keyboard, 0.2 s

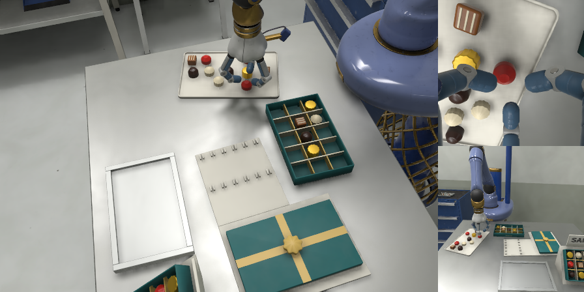R 31 713 707, 0 100 0, -27 0 -96, 31, tips 0 -24 133, 20 12 133, -20 12 133. Camera 1657, -5 82 58, 100 6 0

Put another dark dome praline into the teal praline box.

> a25 w32 q2
